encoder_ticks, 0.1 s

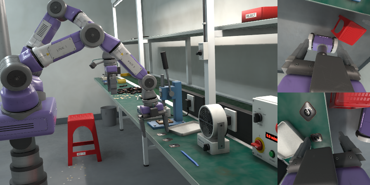R joints -12 64 -24 78 2 34 90, 572 -170 17, 10 -1 -99, -99 2 -10, 94. L joints -33 35 -17 107 -13 46 29, 427 47 184, 0 0 -100, 0 -100 0, 94. Torso joints 193. Camera 225 -1368 397, 23 96 -16, 97 -24 -6
1912,2776,1773,2941,2069,2435,3077,94,1667,2447,1857,3268,1900,2574,2374,94,193

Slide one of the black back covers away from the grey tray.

1920,2776,1781,2942,2070,2428,3067,94,1667,2447,1857,3268,1900,2575,2374,94,193
